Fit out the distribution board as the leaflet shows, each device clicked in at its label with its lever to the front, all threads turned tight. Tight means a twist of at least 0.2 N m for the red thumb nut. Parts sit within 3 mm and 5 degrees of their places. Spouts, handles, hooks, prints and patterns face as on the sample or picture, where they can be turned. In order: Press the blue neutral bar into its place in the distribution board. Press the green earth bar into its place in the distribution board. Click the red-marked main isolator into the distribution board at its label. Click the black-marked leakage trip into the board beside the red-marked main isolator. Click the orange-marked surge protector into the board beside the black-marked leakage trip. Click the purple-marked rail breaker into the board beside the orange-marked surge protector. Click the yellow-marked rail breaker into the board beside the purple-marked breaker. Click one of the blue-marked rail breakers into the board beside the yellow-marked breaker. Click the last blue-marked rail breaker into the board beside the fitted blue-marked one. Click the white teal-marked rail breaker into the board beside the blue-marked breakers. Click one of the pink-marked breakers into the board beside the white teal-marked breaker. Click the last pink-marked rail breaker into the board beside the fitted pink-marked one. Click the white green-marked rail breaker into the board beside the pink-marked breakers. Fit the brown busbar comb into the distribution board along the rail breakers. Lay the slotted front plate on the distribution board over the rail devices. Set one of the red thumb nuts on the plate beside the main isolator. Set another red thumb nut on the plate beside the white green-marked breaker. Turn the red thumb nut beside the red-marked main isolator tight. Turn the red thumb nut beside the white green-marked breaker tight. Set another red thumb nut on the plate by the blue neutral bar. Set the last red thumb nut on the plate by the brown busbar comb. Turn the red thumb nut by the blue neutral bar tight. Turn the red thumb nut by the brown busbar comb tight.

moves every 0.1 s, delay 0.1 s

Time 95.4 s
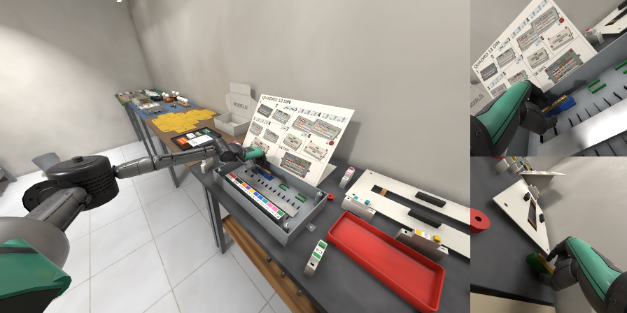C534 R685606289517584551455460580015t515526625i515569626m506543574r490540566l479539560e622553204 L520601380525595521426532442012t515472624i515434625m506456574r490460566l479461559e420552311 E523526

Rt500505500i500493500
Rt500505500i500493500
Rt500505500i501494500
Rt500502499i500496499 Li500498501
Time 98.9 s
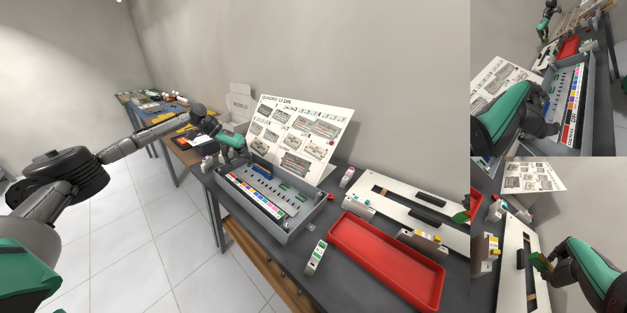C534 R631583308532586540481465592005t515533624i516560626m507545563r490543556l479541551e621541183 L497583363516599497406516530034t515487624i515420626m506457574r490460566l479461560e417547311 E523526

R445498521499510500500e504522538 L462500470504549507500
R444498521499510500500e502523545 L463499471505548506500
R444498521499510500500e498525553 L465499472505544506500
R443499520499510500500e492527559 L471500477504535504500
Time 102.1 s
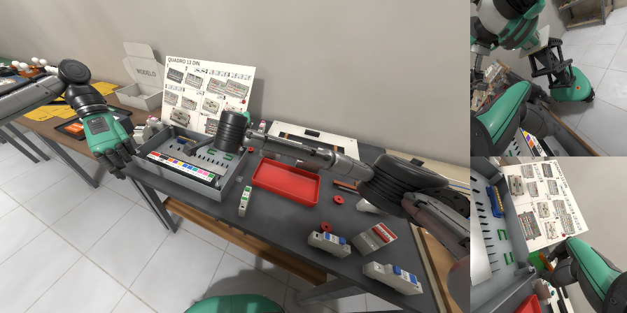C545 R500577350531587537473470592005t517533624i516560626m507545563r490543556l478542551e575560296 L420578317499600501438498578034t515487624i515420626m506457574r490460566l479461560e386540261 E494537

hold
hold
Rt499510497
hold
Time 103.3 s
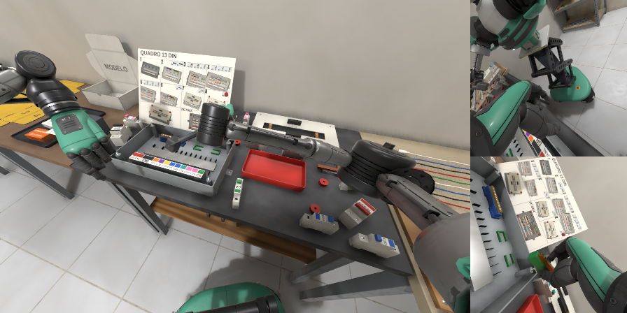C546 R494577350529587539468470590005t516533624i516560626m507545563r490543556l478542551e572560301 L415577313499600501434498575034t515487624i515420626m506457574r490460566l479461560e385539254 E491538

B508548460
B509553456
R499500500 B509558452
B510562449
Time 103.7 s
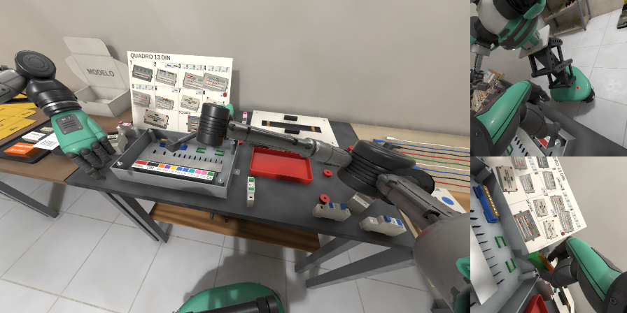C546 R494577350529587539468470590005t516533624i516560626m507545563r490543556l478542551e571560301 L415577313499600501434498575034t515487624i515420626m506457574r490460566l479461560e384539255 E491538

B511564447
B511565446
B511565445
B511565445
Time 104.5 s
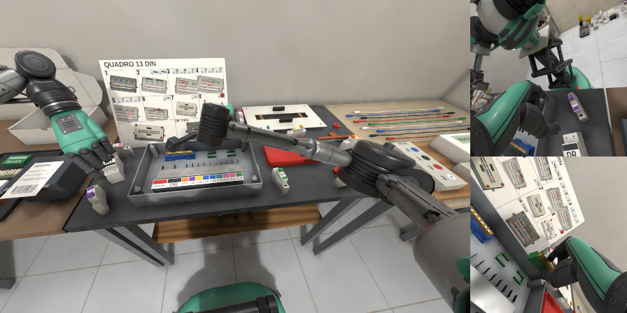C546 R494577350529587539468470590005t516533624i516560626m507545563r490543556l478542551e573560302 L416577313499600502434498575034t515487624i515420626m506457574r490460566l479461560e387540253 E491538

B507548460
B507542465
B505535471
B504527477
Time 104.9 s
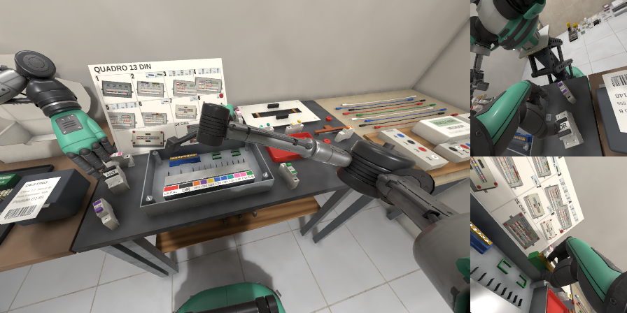C546 R494577350529587539468470590005t516533624i516560626m507545563r490543556l478542551e573560302 L416577313499600501434499575034t515487624i515420626m506457574r490460566l479461560e386539254 E491538

B502519484
B501512491
hold
hold
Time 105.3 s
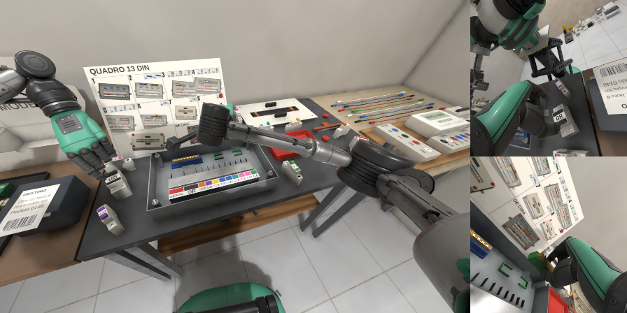C546 R494577350529587539468470590005t516533624i516560626m507545563r490543556l478542551e572560301 L416577313499600501434499575034t515487624i515420626m506457574r490460566l479461560e384539255 E491538

hold
hold
hold
hold
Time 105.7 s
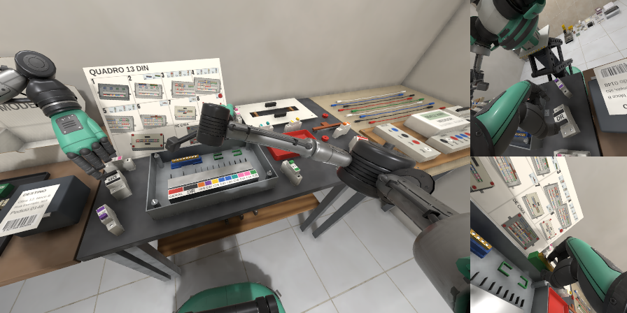C546 R494577350529587539468470590005t516533624i516560626m507545563r490543556l478542551e571560301 L415577313499600501434498575034t515487624i515420626m506457574r490460566l479461560e384539255 E491538

hold
hold
R502506500500501500500
R502513501500502500500
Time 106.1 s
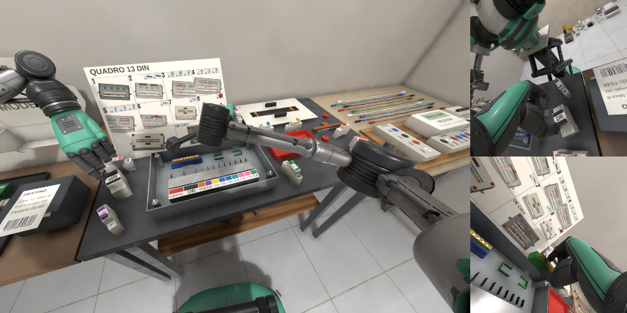C546 R494577350529587539469470590005t516533624i516560626m507545563r490543556l478542551e571560301 L415577313499600501434498575034t515487624i515420626m506457574r490460566l479461560e384539255 E491538

R502515502500502501500
R502513501
R502508500500501500500
R501503500
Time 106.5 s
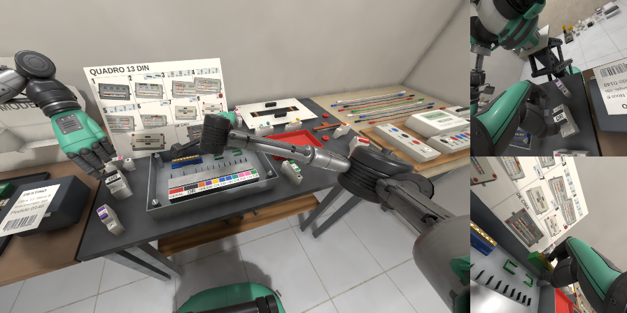C546 R495583351529588538471470591005t516533624i516560626m507545563r490543556l478542551e572562299 L415577313499600501434498575034t515487624i515420626m506457574r490460566l479461560e384539255 E491538

hold
hold
hold
R500507499499499499500
R499516499498498499500
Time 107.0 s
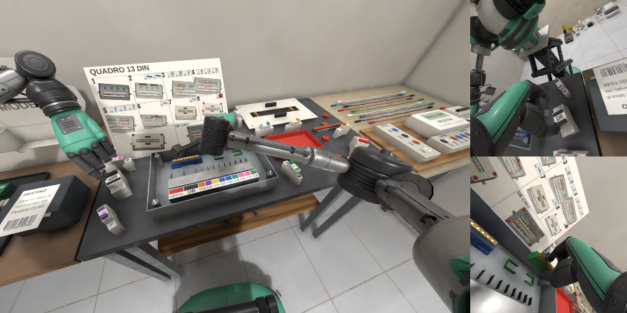C546 R495584351530588538471470591005t516533624i516560626m507545563r490543556l478542551e572563299 L415577313499600501434498575034t515487624i515420626m506457574r490460566l479461560e384539255 E491538

R499523499
R500524500
R500521501
R499516502e500502499
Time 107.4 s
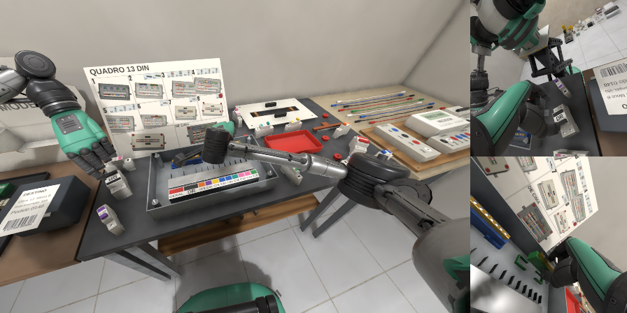C546 R495592351530588537470472591005t516533624i516560626m507545563r490543556l478542551e572566297 L415577313499600501434498575034t515487624i515420626m506457574r490460566l479461560e384539255 E491538

R499510502
R500508501
R500507500
R500506500
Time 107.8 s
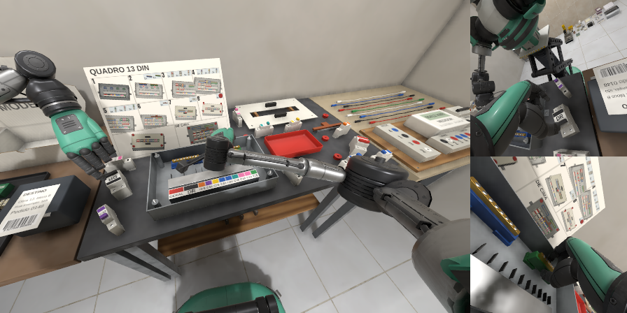C546 R494598351530588537469472591005t516533624i516560626m507545563r490543556l478542551e573567297 L415577313499600501434498575034t515487624i515420626m506457574r490460566l479461560e384539255 E491538

R500504499
R500503499
hold
hold
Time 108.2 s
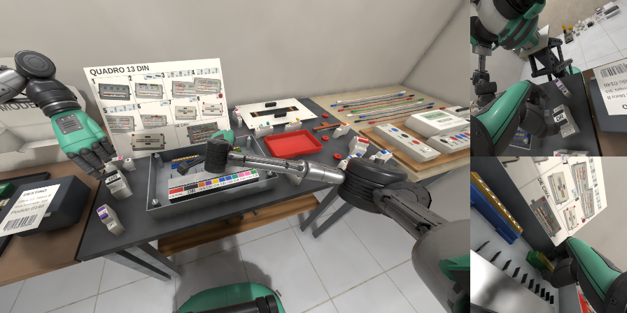C546 R494600352530588537470472591004t515534624i516561626m507545563r490543556l478542551e573568297 L415577313499600501434498575034t515487624i515420626m506457574r490460566l479461560e384539255 E491538

hold
Rt501504499i501495499
Rt500499500i500499500
Ri500501500
Rt500498500i500501500
Rt500498500i500502500
R500499500t500497500i499502500
Rt500498500
Rm500500502r500499502l500499501
Rt501499500i500501499m500500504r500498506l501498505
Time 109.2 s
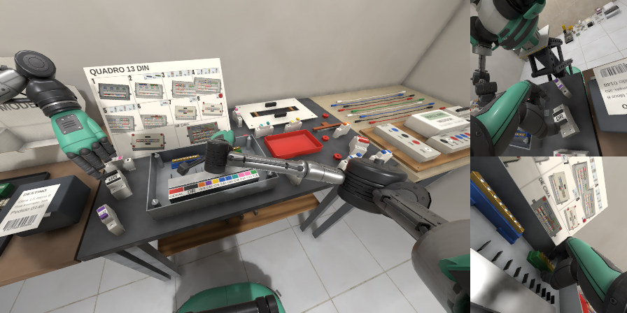C546 R494600351530588537470472591010t514530624i515564626m507545563r490543556l478542551e573568297 L415577313499600501434498575034t515487624i515420626m506457574r490460566l479461560e384539255 E491538

Ri500500499m500499504r500499504l500499503
Rm500499507r500499502l501498505
Ri500501500r500500502l500499504
R500495500m500500505l501499503
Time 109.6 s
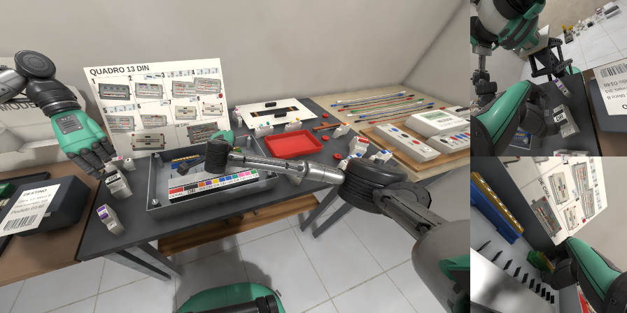C546 R494600351530588537469472591010t515529624i515564625m507544568r490542560l478540555e573568297 L415577313499600501434498575034t515487624i515420626m506457574r490460566l479461560e384539255 E491538

R500487500r500500502
R501483500499499502500r500500502
R502485498498498506500l500500501
R504491496496498510500m500500501r500500502
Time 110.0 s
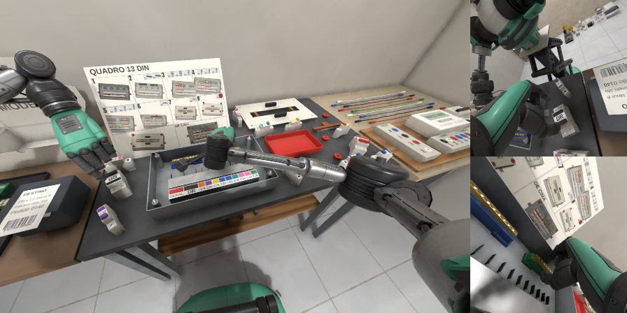C546 R495595351527589537469472591010t515529624i515565625m507544572r490541563l479539558e575567297 L415577313499600501434499575034t515487624i515420626m506457574r490460566l479461560e384539255 E491538

R507496495495497515500
R508499494494495518500m499500501
R507500494494495519500r500499501l500500501
R505502495495496516500m500500501e525500487
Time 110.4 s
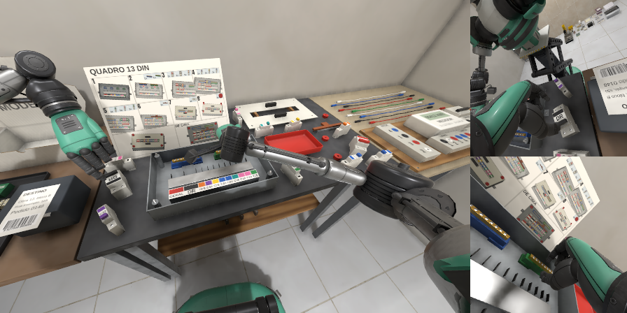C546 R496593349508595531470472591010t515529624i515565625m507544573r490541564l478539559e583568293 L415577313499600501434499575034t515487624i515420626m506457574r490460566l479461560e384539255 E491538

R503505497497498510500m500500501r500499501
R502507499499499504500
R501509500
R501512500
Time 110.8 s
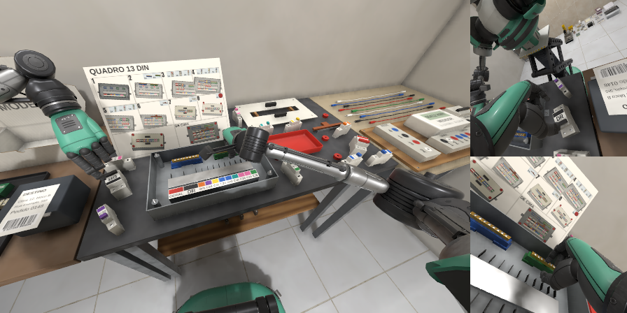C546 R497595348492596527471472591010t515529624i515565625m506543574r490540566l478539560e590568289 L415577313499600501434498575034t515487624i515420626m506457574r490460566l479461560e384539255 E491538

R501517500499500500500
R501522500
R501525501
R501527501i500498501
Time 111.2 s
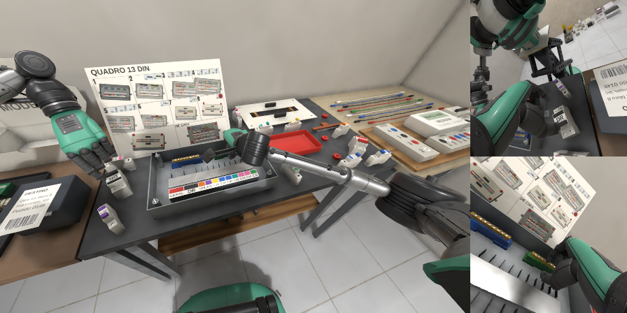C546 R496596349489595530472468590011t515529624i515566625m506544574r490540566l478539560e591570288 L415577313499600502434498575034t515487624i515420626m506457574r490460566l479461560e384540256 E491538

hold
hold
Ri500497501
Ri501496501
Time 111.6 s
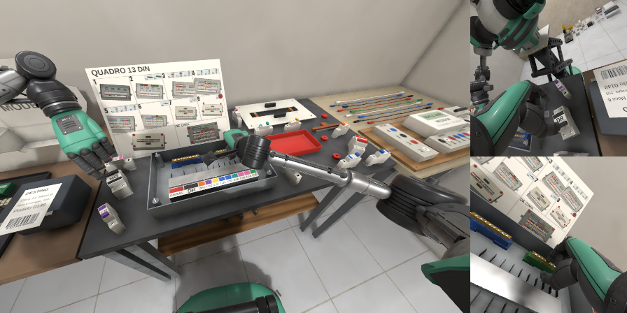C546 R496596349488594532472466590011t515529624i515567625m506544574r490540566l478539560e591570288 L415577313499600502434498575034t515487624i515420626m506457574r490460566l479461560e384540257 E491538

R500524502
R500521502
R500514503i501495500
R500506503
R500497502
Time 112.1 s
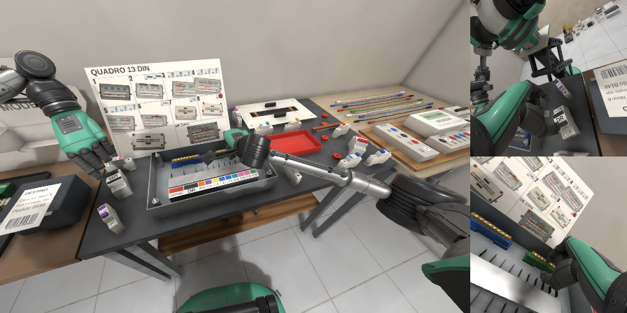C546 R497596348489594531472467590011t515529624i515566626m506544574r490540566l478539560e591570288 L415577313499600502434498575034t515487624i515420626m506457574r490460566l479461560e384540256 E491538

R501488501
R507475501498501499500t500495500i500502499e502486506
R518464502498503499500t500490500i500512499
R532467503497506499500t500485500i499518499
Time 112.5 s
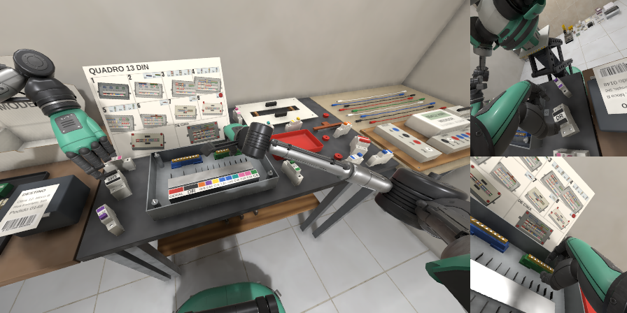C547 R498590348491596527472472592010t515528624i516562626m506544574r490540566l478539560e591567289 L416577313499600501434499575034t515487624i515420626m506457574r490460566l479461560e384539255 E491538

R547480505496508499500t500488500i499515500
R556491507496510499500t500492500
R559497508496510499500e533483478
R558499507496510499500e532481476
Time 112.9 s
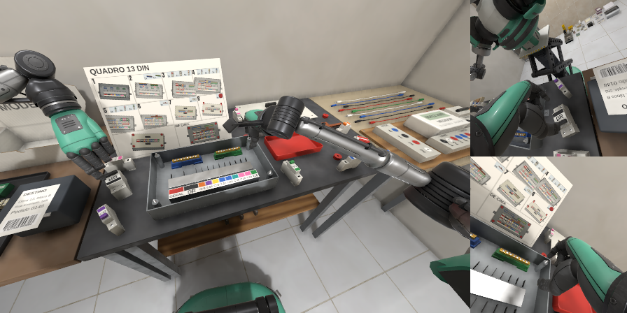C546 R517581350495597523482476595033t515514624i515580625m506544574r490540566l478539560e602560285 L415577313499600501434498575034t515487624i515420626m506457574r490460566l479461560e384539255 E491538

R558500507496510499500e529481474
R559500507496511500500e526480474
R559500508496511500500
R559500507496510500500
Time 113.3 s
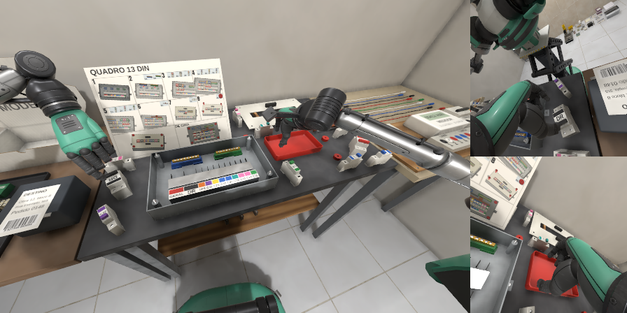C546 R542581353499598518497482598035t515513624i515580625m506544574r490540566l478539560e615551274 L415577313499600502434498575034t515487624i515420626m506457574r490460566l479461560e384539255 E491538

R559499507495510500500
R559499507496510500500
R559499507496511500500
R559500507496511500500
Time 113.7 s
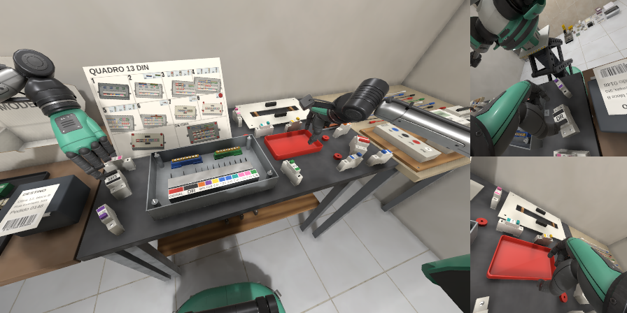C546 R571580356501599511514489598035t515513624i515580625m506544574r490540566l478539560e624541261 L415577313499600501434498575034t515487624i515420626m506457574r490460566l479461560e384539255 E491538

R559500508496510500500
R559500507496510501500
R559499507496510501500
R557499507497510501500
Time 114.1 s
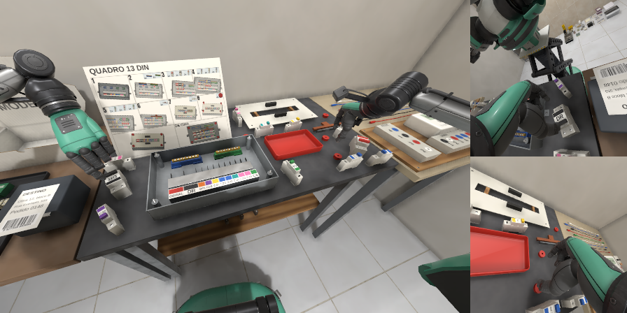C546 R593580359501600505527495596035t515513624i515580625m506544574r490540566l478539560e625537256 L415577313499600501434498575034t515487624i515420626m506457574r490460566l479461560e384539255 E491538

R555500507497510501500
R546500505497508500500
R533500504498506500500
R519500502499504500500
